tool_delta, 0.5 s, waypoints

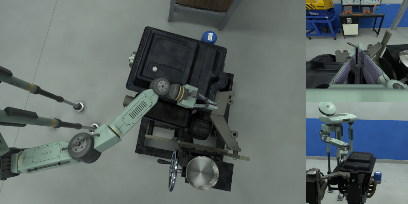R 249 861 133, 91 32 -25, -26 0 -96, 4. Camera 1885, 0 99 17, 100 0 0

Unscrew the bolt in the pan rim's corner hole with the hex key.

R494500502500500500496
